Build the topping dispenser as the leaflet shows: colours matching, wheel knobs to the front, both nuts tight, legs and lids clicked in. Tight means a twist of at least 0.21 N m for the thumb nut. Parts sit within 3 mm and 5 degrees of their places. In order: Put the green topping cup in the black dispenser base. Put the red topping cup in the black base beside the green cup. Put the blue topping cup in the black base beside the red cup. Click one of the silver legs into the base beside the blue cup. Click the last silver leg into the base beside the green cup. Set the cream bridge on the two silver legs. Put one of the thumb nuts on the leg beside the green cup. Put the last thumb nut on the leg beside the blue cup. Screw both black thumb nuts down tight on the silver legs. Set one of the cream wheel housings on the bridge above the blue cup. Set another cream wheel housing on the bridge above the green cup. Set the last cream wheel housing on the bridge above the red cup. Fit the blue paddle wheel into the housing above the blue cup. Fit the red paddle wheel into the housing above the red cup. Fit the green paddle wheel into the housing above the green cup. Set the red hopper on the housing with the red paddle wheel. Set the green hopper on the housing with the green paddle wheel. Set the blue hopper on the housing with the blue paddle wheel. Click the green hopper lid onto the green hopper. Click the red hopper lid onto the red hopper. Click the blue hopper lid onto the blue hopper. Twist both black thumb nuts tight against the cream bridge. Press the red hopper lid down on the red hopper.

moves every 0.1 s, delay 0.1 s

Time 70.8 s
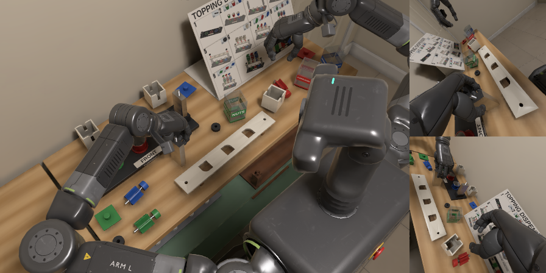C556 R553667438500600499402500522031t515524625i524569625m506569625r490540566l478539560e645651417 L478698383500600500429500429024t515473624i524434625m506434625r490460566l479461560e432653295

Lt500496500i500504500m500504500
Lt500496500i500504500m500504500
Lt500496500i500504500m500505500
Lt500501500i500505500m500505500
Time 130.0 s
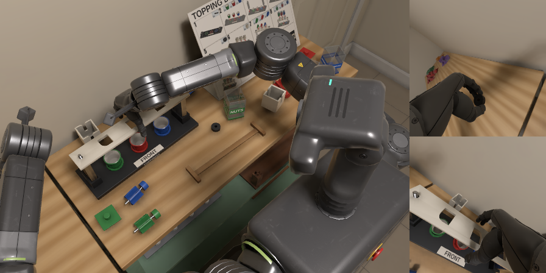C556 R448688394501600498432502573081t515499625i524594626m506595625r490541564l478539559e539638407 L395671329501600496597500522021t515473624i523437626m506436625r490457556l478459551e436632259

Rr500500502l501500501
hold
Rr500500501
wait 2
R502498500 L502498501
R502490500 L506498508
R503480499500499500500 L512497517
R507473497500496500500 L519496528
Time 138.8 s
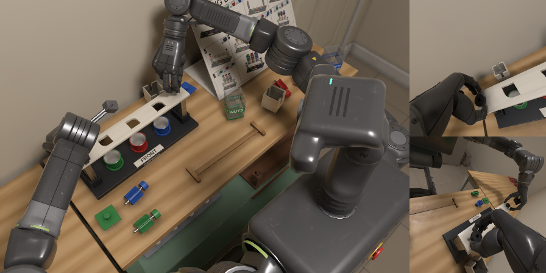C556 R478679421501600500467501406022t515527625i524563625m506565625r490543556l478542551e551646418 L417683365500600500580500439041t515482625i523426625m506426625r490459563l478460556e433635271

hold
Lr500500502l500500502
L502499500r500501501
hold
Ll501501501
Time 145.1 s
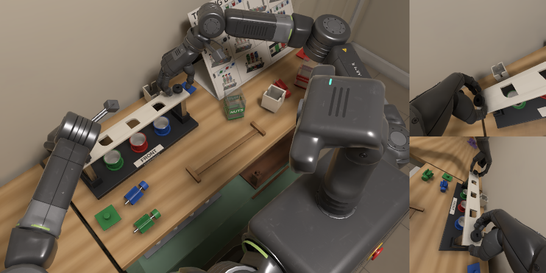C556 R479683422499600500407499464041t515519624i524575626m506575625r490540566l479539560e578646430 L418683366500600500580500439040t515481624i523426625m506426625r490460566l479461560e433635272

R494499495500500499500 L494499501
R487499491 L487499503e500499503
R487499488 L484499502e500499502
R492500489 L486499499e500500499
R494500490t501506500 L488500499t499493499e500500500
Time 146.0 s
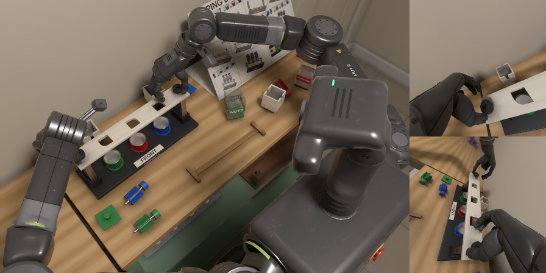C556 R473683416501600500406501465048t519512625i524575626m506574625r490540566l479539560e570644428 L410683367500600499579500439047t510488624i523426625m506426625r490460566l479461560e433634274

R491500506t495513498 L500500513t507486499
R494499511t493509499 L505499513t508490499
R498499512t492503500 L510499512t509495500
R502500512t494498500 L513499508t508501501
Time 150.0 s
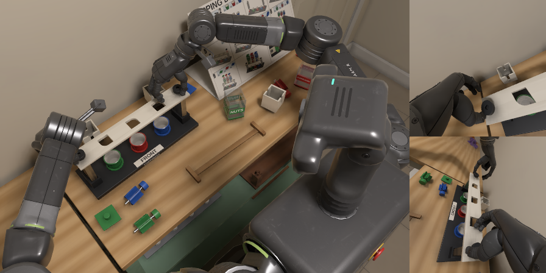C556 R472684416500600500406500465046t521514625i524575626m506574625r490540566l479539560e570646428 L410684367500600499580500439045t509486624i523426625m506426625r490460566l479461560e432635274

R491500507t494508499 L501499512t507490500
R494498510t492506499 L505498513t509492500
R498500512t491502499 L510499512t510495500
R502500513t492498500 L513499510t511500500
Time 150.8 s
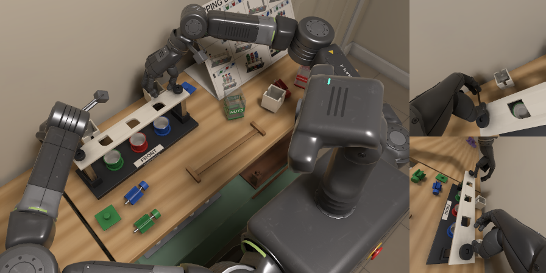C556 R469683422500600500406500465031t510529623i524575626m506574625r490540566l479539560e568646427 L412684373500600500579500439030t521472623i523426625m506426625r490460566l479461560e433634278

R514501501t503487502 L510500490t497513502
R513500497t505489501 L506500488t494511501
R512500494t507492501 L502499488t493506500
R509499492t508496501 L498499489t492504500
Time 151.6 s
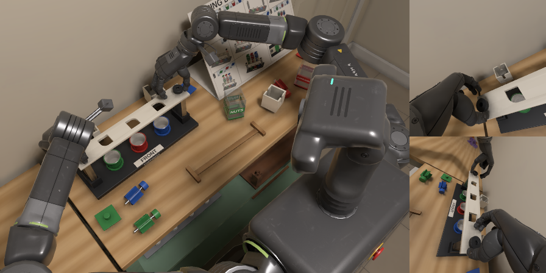C556 R475684419500600500407500464049t517511625i524575626m506574625r490540566l479539560e573646429 L414684367500600500580500439048t514489624i523426625m506426625r490460566l479461560e432636272

R493499492t501509500 L490499502t499491500
R491500495t499509499 L491499505t500489500
R490500499t498510499 L494499509t503489499
R490500503t496511499 L497499511t505489499e501495509
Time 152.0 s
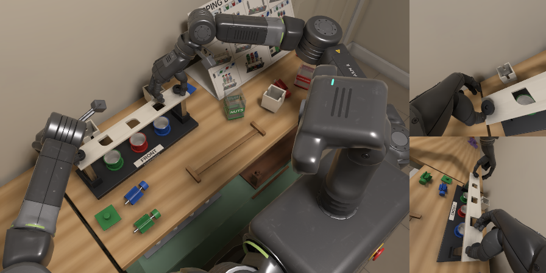C556 R473684416500600500407500464047t520513625i524575626m506574625r490540566l479539560e571646428 L410684367500600499580500439046t510487624i523426625m506426625r490460566l479461560e432636273

R491499506t493510499e490497496 L501499513t507490499
R494499510t492507499 L505499513t508493500
R497498513t490503499 L510498512t509496500
R501501513t491498500 L513500509t509500501
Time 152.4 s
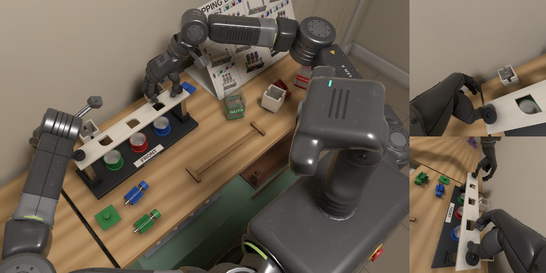C556 R468684417500600500406500465034t520526624i524575626m506574625r490540566l479539560e567645427 L408684370500600500579500439034t510475623i523426625m506426625r490460566l479461560e433634276

R505501513t493494500 L515500506t509505502
R508501511t495491501 L515500502t507509502
R511500509t498489501 L515500497t505513502
R513500505t500487502 L513500493t501514502
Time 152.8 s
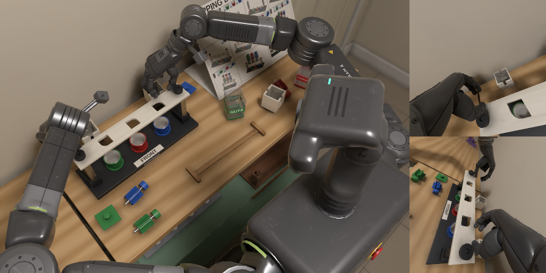C556 R469684422500600500406500465031t510529622i524575626m506574625r490540566l479539560e568646427 L412684373500600500579500439029t520470623i523426625m506426625r490460566l479461560e433633278

R515500501t503487502 L511500489t498515502
R521500498t505489502 L511500482t494513501
R526499497t507492501 L512499477t493509500
R521499497t507496501 L509499482t492505500
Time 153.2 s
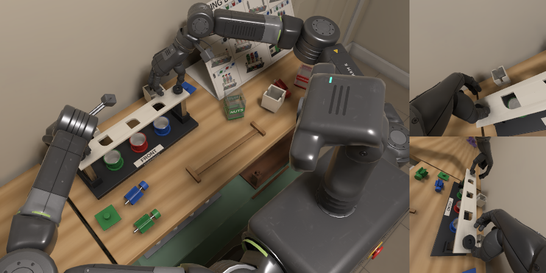C556 R473684423500600500407500464044t509516624i524575626m506574625r490540566l479539560e572646428 L416684370500600500580500439042t522483625i523426625m506426625r490460566l479461560e433634275

Rt503502500 L505499492t495500500
Rt501505500 Lt498495500
Rt500506500 Lt500493500
hold
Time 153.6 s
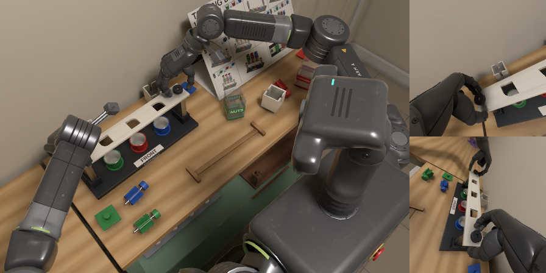C556 R478684422500600500407500464045t515515625i524575626m506574625r490540566l479539560e577647430 L418684365500600500580500439045t514486625i523426625m506426625r490460566l479461560e433635271

Lm501499501
R501498499 L501498500
R495498495 L494499503
R489499491 L487499506m500499500
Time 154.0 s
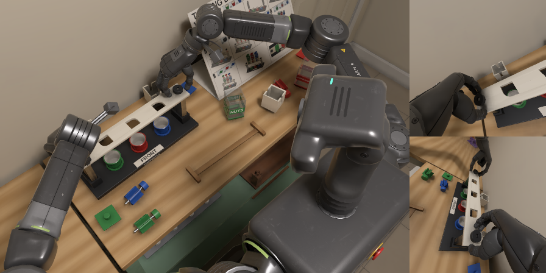C556 R478684422500600500407500464041t515519625i524575626m506574625r490540566l479539560e577647430 L418684366500600500580500439040t515481625i523426625m507426625r490460566l479461560e433635271

R489499489 L485499504
R493499489t500502499 L486499500
R494499489 L487499500t500492499
R492499490t501509499e491495497 L487499502t500489499
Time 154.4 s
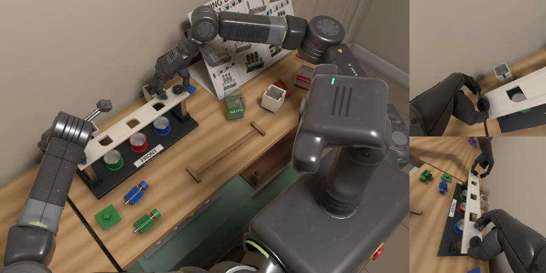C556 R475684418500600500406500465048t514512625i524575626m506574625r490540566l479539560e573646429 L413684367500600499579500439049t515490625i523426625m507425625r490460566l479461560e433635272

R489499493t501512499 L488499506t501486499
R488499497t500514499 L491499510t503484498
R489499502t497516498 L496499513501500500500t505485498
R490499507t494514498 L501499515t507489499
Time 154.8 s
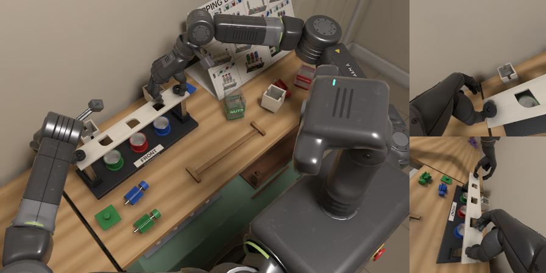C556 R471684415500600500406500465042t520517624i524575626m506574625r490540566l479539560e569645427 L408684368500600499579500439040t511481624i523426625m507425625r490460566l479461560e432636275

R494499511t492509499 L506498514t507494500
R498500511t492502500 L510498512t507499501
R502500511t494497501 L512498507t504503501
R505500510t495493501 L513498503t502505501
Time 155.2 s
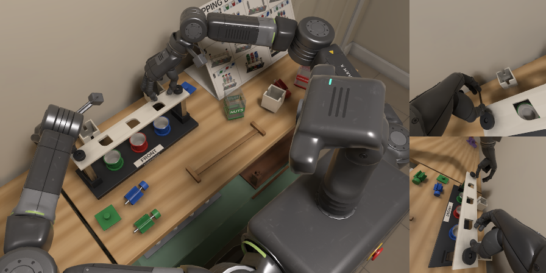C556 R468684419500600500406500465029t515531623i524575626m506574625r490540566l479539560e567646427 L409685373500600500579500439031t518472623i523426625m507425625r490460566l479461560e432635279

R507500509t497490501 L513498500t501507501
R510500508t498488502 L513499497t499509501
R512500506t500486502 L512499494t498510501
R514500502t503485502 L511499490t496512501
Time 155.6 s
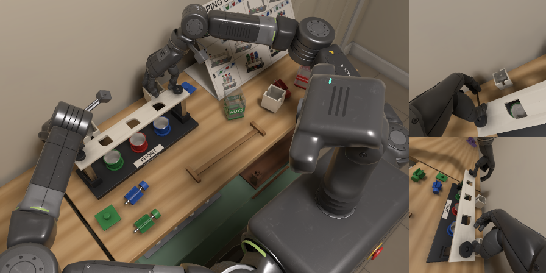C556 R470684422500600500406500465032t510527623i524575626m506574625r490540566l479539560e569646427 L413684374500600500579500439032t520473623i523426625m507425625r490460566l479461560e432635278

R514500497t505487501 L507499487t494512501e501497489
R512499493t507491501 L502499485t493510501e501498488
R509499490t507496501 L497499486t493506500e500502490
R505498490t506500500 L493500488t493502500e499505491
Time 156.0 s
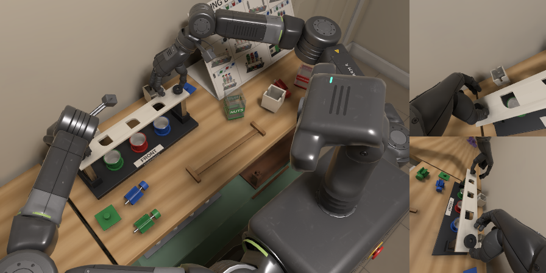C556 R474684422500600500407500464048t513512625i524575626m506574625r490540566l479539560e573646429 L416684370500600500579500439045t518486625i523426625m507425625r490460566l479461560e433634274

R502499490t504503500 L490500491t495498500e500502493
R499499490t502505500 L489499495t496495500e500501496
R496500491t501507500 L489499499t498493500
R493498492t500508500 L489499503t500492500
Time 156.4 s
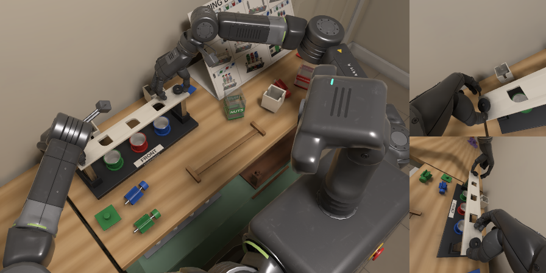C556 R475684418500600500407500464048t517511625i524575626m506574625r490540566l479539560e573646429 L412684367500600500580500439048t511488625i523426625m507425625r490460566l479461560e433635272

R491499495t499510499 L490499506t502491499
R490499498t498512499 L493499509t504491499
R490499502t496512499 L496499512t506490499
R490499506t493511499 L500498514t507492500
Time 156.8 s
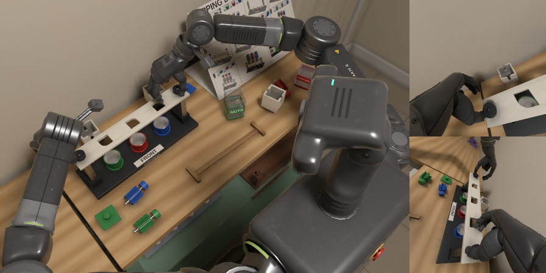C556 R472684416500600500406500465046t521514625i524575626m506574625r490540566l479539560e570646428 L409684368500600500579500439043t509484624i523426625m507425625r490460566l479461560e432636274

R493500510t492508499 L505498514t508494500
R497500513t490505499 L510499513
R501500513t491500499e498498499 L514499509t507501501
R505500512t492496500 L515499505t506504501
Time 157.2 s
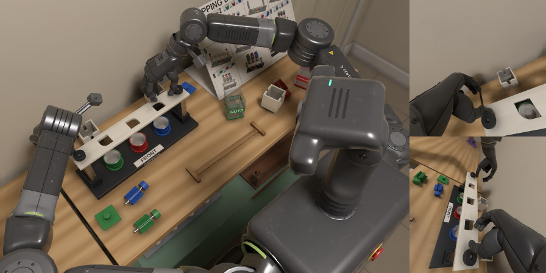C556 R468684418500600500406500465032t518528623i524575626m506574625r490540566l479539560e567646427 L408684372500600500579500439033t513474623i523426625m507425625r490460566l479461560e432635278

R508499511t494492501 L516499501t505507501
R511500509t497489502 L515499497t503510501
R512500505t501488502 L513499493t500511501
R515500502t503487502 L511499489t497510501
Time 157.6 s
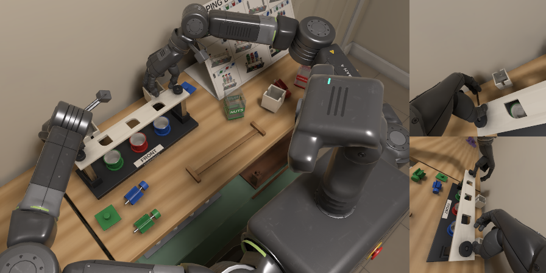C556 R469684422500600500406500465032t509528623i524575626m506574625r490540566l479539560e568646427 L413684374500600500579500439034t521475624i523426625m507425625r490460566l479461560e432635279

R521500498t505489501 L511499482t495508501e501498486
R526500497t507491501 L511499477t494506501
R521499496t508496500 L508499481t493504500
Rt504502500 L504499490t495501500
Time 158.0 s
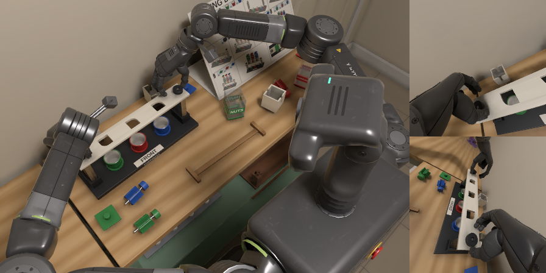C556 R476684422500600500407500464045t512515624i524575626m506574625r490540566l479539560e575646429 L417684368500600500580500439044t518485625i523426625m507425625r490460566l479461560e433634273

Rt501505500 Lt498497499
Lt500496500
L501499501t501496500
R502499500
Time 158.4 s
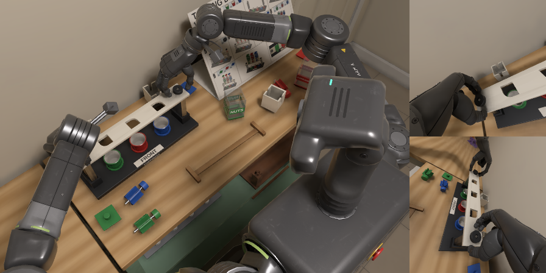C556 R478684422500600500407500464042t515518624i524575626m506574625r490540566l479539560e576646430 L417684366500600500580500439042t514483625i523426625m506425625r490460566l479461560e433635271

hold
hold
R502499500
Rt500505500i500494500m500495500 L502499499t500495500i501505500m500505500
Rt500510500
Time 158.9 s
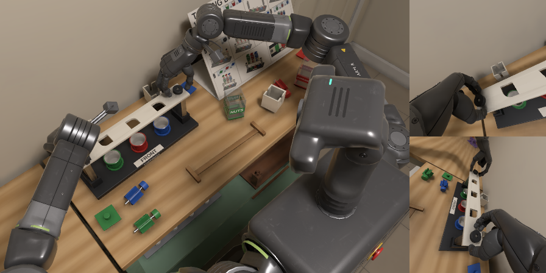C556 R478684422500600500407500464041t515518624i524575626m506574625r490540566l479539560e577646430 L417684366500600500579500439041t515481625i523426625m506425625r490460566l479461560e433635271

Rt500505500i500494500m500495500 Lt500494500i500505500m500505500
Rt500505500i500495500m500495500 Lt501500500i500498500m500505500
Ri500498500m500499500 Lt501498499i500501500m500501500
Rt500510498i499495499m500496499r500500499l500501499 Lt501489498i500504499m500503499r500499499l500499498
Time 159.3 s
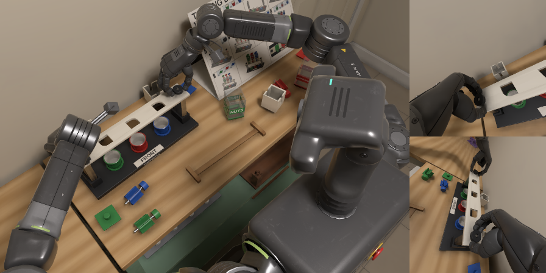C556 R478684422500600500407500464026t516526625i524567626m506568625r490540566l479539560e577646430 L418684366500600500579500439033t515479625i524430625m506432625r490460566l479461560e433635271

Rt500503499i500498499m500499499r500500501l500501500 Lt501482496i499509498m500505498r500500497l501500497
Rt500510497i499493498m500495498r500500499l500501498 Lt501484497
Rt501517495i499490497m500491497r500500497l501500497 Lt501486497i499506499m500505499r500500497l501500497
Rt501520494i499489497m500490497l501500497 Lt502485496i499507499m499505498r500500497
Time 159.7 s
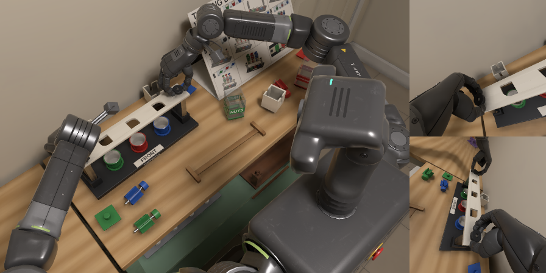C556 R478684422500600500407500464024t516528624i524566625m506567625r490540565l478540558e577646430 L418684366500600500579500439023t515473624i524434624m507434624r490460563l479461557e433635271

R501498500500507500500t501520494i499489497r500500497l501501498 L500498500500506500500t502484495m499506498r500500497l500500497
R501498500500519500500t501521493r500500497l501500498 L500499500500518500500t502482495i499508498m499507498r500500497l500500498
R502498500500531500500t501520494l500500498 L500499500500531500500t502481495i499509498m500507498l500499498
R501498500500541500500t502515496i498493498m499493498r500500497l500500498e510476498 L500499500501542500500t501480494m500507498r500499498
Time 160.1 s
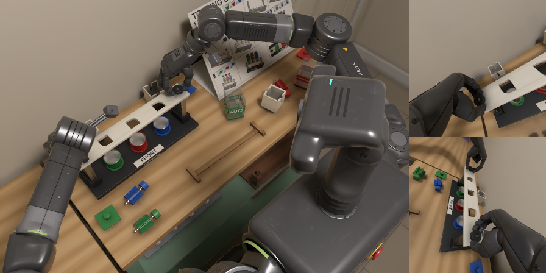C556 R478684422500600500402500479022t514528624i524565625m507566625r490540561l479540555e578645430 L418684366500600499570499429022t516473624i523435625m505436624r490460560l479461554e433636270

R501499500500546500500t503511497i498494498m499494498r500500497l500500498 L500499500501547500500t500479493i499510497m500507497l500499499
R501499500500549500500t503509498i499495499m500495499l500501498 L500499500501549500500t500481494i499509497r500499498l500499498
R501499500500549500500t503508498i499495499m500496499r500501498l500501498e485475490 L500499500501549500500t499484496i499507498m500505499
R501498500500549500500t502507498 L500498500501549500500t499487496i499506498m501504498r499499498
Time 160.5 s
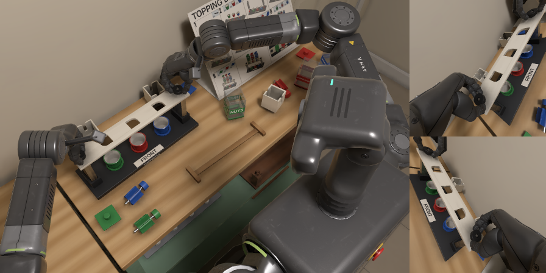C556 R478684422500600500410501543023t515528624i524565625m506566625r491540558l479541552e578634428 L418684365500600499511499401022t516472624i524435625m506436624r491459558l479459552e432642265

R501498499500550500500i499495499l500501499 L500498501501550500500t498488497m501503499l500499499e496508523
R501499499500550500500t501506499m500497499r499501499 L500498501501550500500t498489497i499505499r499499499
R501499500500549500500t501507499e462486480 L500498501501550500500r500498499
R501499500500549500500t502509498m500496498r499501499 L500498501501549500500i499507498
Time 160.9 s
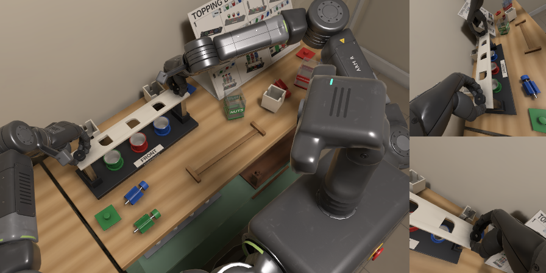C556 R478684422500600500447500585023t515528624i524565625m506566625r490541557l478542552e570629424 L417684366500600500456500410022t516472624i524434625m507435625r490458556l478458551e431644272

R501498500500549500500t502508498r500502499 L500498501501549500500
R501499500500549500500t503507498i499496499m500497499 L501498501500550500500e507499556
R501499499500546500500 L501498501500547500500i498508498m499505498
R501499499500540500500i499497499e466505478 L501498501500541500500t497488497i498509498m499506498
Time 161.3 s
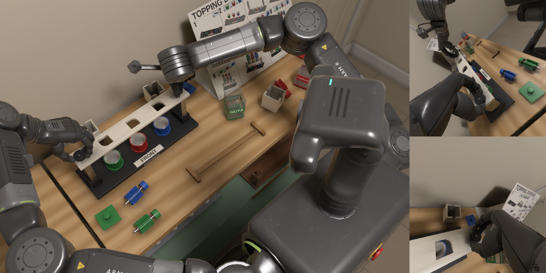C556 R478684422500600500515501599023t514527624i524565625m506566625r490543556l478542551e552628414 L417684366500600500408500460022t517471624i525434625m506434625r490457556l478458551e432645295

R502499499500530500500t502503500i499498500m500499500 L501498501500530500500t499494499i499504499m500503499
Rt500500501i500499500m500499500 L501498500500517500500t500501500i500501500m501500500
R503499499500505500500t500499500i500501500m500500499 Li501500500m501499500
R502499499t499498500i500501500m500501500 L502498500500501501500t500502500i500499500m500498500
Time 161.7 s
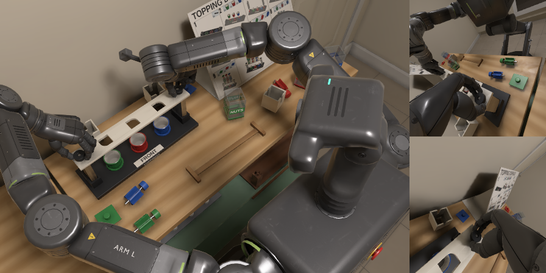C556 R478684422500600500541500591026t515526625i525566626m506567625r490543556l478542551e546628410 L417684366501600500401501487025t517472624i525432626m507433625r490457556l478458551e435645305

Rt500498499i500502499m500502499 Lt500502500i500499500m500498500
Rt500497500i500503500m500503500 Lt500503500i500498500m500497500
Rt500496500i500506500m500504500r500498503l500499501 Lt500504500i500496499m500497500
Ri499505500r500497504l501497503 Li500497499
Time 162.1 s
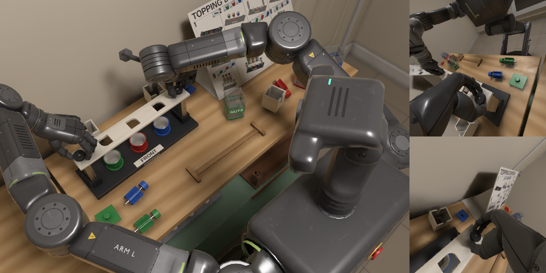C556 R478684421500600500541500591032t515523624i525570626m506570625r490543556l478542552e546629410 L417684366500600500401500486030t517475624i525430626m507430625r490457556l478458551e435645304

Ri499503500r500498506l501498505 Lt499503500m500498500r500501504l500502502
Rl500499503 Li499500500l501503503
R502499500500492500500r500500503l500500502 L502499499500492500500r500502507l501502506
R502499500500477500500r500500502l500500502 L501499499500477500500t499501500l500501504
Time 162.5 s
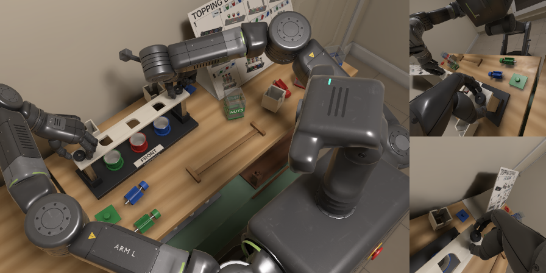C556 R478684422500600500541500591036t514521624i524573625m506572625r490540562l478539556e546629410 L417684366500600500401500486035t516478624i524428625m507428625r490458559l479461553e435645304

R502499500500461500500r500500502 L501499498500461500500r500500503l500500503e488501455
R502498500500449500500r500500502 L502499499500449500500r500500502l500500502
R502498500500443500500r500500502l500500502e545498526 L503498499500443500500r500500502
R502499500500441501500r500500502 L502499499501440500500l500500502
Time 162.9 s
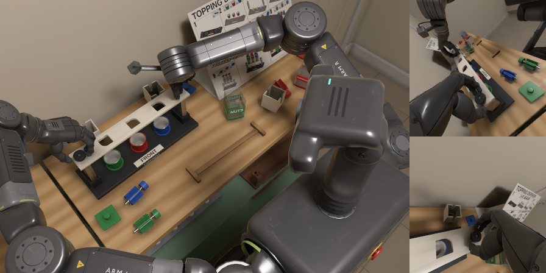C556 R478684422501600500480500598036t514521624i524573626m506572625r490540565l478539558e560627418 L417685366500600499427499432035t515478624i524428625m507428625r490459564l478461558e431645284

R502499500500442501500e546509524 L502499500501441500500m499499500e501494446
R502500500500446501500l501500501 L502499500501445500500r500501501e504487458
R502499501500449500500 L502499500500449500500
R502500501499450500500 L501499500500450500500
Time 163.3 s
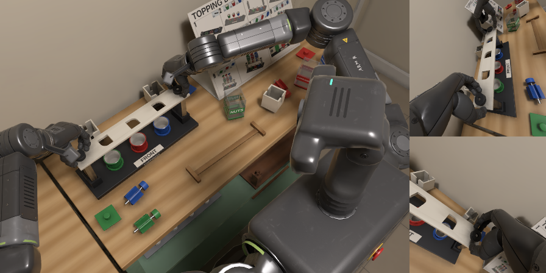C556 R478684421501600500420500560036t514521624i524573626m506572625r490540566l479539559e575631426 L417684366500600499491499400035t515478624i524428625m506428625r490460566l478461559e432641267

R501500501499452500500 L502499500501451500500e505484489
R501500501499452501500 L502499500501451500500m501500500l501500500
R501499501500452501500 L502499500500451500500
R501498501500451501500 L501499501500451500500
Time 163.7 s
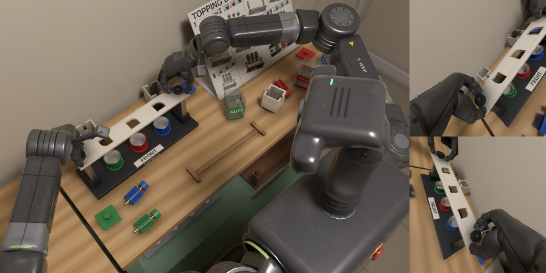C556 R478684422501600500400501502036t514521624i524573626m506572625r490540566l479539560e580640430 L418684366500600500551500414035t515478624i524428625m506427625r490460566l479461559e433636265

R501499501500448500500 L501499501500449500500
R501499501500447500500 L501499501500447500500e503480538
R501500500500444500500 L502499500499444500500
R501499500500442501500 L501499500499441500500t500501501
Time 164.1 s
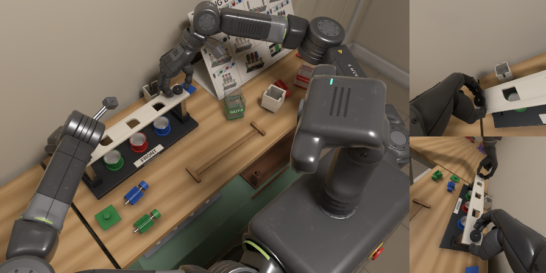C556 R478684422501600500421501439036t514521624i524573626m506572625r490540566l479539560e570649428 L418684366500600501594500465035t515478624i524428625m507428625r490460566l479461559e434629278

R501500499500445501500 L501499500499445500500e509487553
R500499499500453501500t501502500i500497500m500498500 L501499500499453500500t500498500i500501500m500501500e511488547
R501498499501470500500t501505500i500495500m500496500 L502499499499470500500t501494500i500504501m500504501
R501498499501486500500i500495500m500496500 L503499499499485500500i500504500
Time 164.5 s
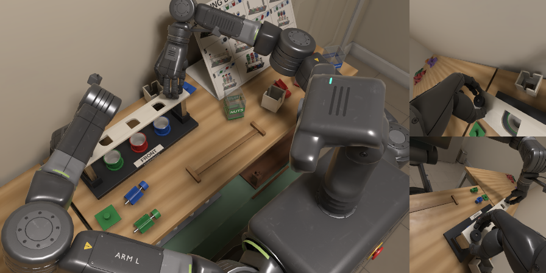C556 R478684422500600499471499404033t515523624i524570626m506570625r490540566l479539560e551649419 L417684366500600500597500526033t515477625i524429625m507429625r490460566l479461559e437625294

Rt500504500i500495500m500496500 Lt500495500i500505500m500505500
Rt500501500i500499500m500499500 Lt500496499i500502499m500502499
Rt501510498i500495499m500496499r500500498l500500499 Lt501488497i499505499m499505498r500500498l500500499
Rt502518495i499490497m500492497r500500497l500500497 Lt502480494i499509498m499508497r500500497l500500497
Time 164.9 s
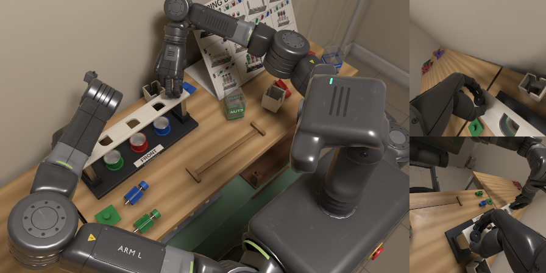C556 R478684422500600500474500404026t515527624i524567626m506567625r490540566l479539559e550649418 L418684366500600500596500529025t515473624i524434625m507433625r490460566l479461559e438625295

Rt502523492i498488496m499490496 Lt502478492i499510497m499510496
R502499499500501500500t502521493i498488496r500500497l501500497 L500499500500502500500t502477492i499511497m500511496r500500497
R502498499500513500500t502522493i498487496m499490496r500500497l501501498 L500499500500513500500r500500497l501499498
R501498499500527500500t503521493l501501498 L500498499500527500500l501499498e495502477
